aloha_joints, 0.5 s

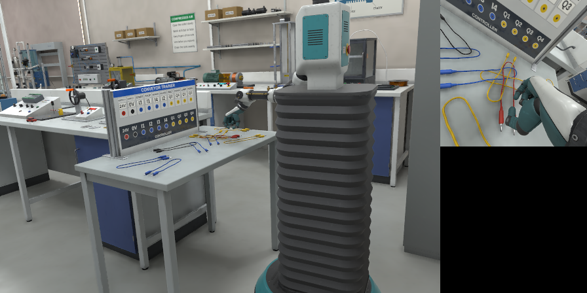R joints 29 18 60 25 -53 -2, 587 -372 828, 2 14 -99, 99 -12 0, 8, tips 18 30 107, 18 63 107, 6 43 74, -10 41 66, -21 39 60. Torso joints 432. Base. Camera -364 1465 1256, 47 -85 -25, -88 -48 -6
[0.502, 0.314, 1.041, 0.441, -0.917, -0.043, 0.08, 0.018, 0.030, 0.107, 0.018, 0.063, 0.107, 0.006, 0.043, 0.074, -0.010, 0.041, 0.066, -0.021, 0.039, 0.060, 0.432, 0.000, 0.000, 0.000]

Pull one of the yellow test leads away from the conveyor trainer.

[0.507, 0.276, 1.005, 0.406, -0.880, -0.038, 0.09, 0.018, 0.030, 0.107, 0.017, 0.063, 0.108, 0.006, 0.043, 0.075, -0.010, 0.041, 0.066, -0.021, 0.039, 0.060, 0.432, 0.000, 0.000, 0.000]
